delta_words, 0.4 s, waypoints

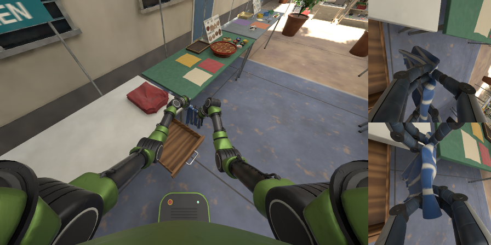R 120 758 626, -9 74 66, 53 -53 66, 0, tips 0 -9 146, 12 8 148, -12 8 147. L 34 749 691, 29 85 44, 53 -53 66, 0, tips 0 11 142, 12 -2 145, -12 -6 146. Base. Head 0 55. Camera 1667, 0 82 57, 100 0 0

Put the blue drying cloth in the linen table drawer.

R down 27 near 1 tipaway 0t500535476i500472484m500474486 L left 2 down 26 away 2 tipaway 0t500474485i500522486m500524487 B500500500 E500499
